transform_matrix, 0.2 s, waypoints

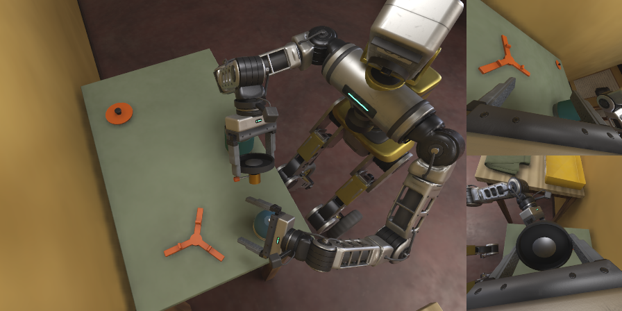R 474 5 309, 29 57 -77, 94 -2 35, 95. L 530 66 135, 39 -87 -31, -55 -49 68, 110. Base. Camera 711 265 961, -28 -41 -87, -82 57 0
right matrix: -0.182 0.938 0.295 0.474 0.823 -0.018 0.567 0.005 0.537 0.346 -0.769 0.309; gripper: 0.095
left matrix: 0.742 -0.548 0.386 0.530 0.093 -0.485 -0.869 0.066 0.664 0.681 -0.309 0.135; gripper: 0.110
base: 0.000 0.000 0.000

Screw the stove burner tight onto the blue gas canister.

right matrix: -0.200 0.950 0.239 0.468 0.888 0.072 0.455 0.047 0.415 0.303 -0.858 0.302; gripper: 0.085
left matrix: 0.635 -0.659 0.402 0.508 0.022 -0.505 -0.863 0.082 0.772 0.557 -0.306 0.118
